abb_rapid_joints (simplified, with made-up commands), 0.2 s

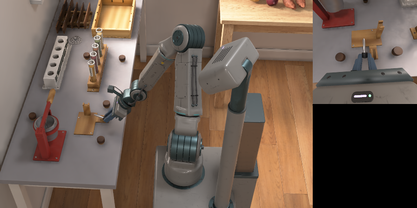R joints 97 36 46 138 123 11 -2, 385 -286 58, 64 -2 -77, -3 -100 0, 16. Torso joints 484. Base. Camera 108 1110 1598, 3 -69 -72, -100 -4 -1
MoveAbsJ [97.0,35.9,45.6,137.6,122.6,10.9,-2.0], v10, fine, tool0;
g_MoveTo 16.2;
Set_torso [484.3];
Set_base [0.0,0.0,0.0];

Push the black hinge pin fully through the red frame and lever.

MoveAbsJ [91.6,30.5,52.2,136.6,128.0,-1.3,4.9], v300, fine, tool0;
g_MoveTo 0.4;
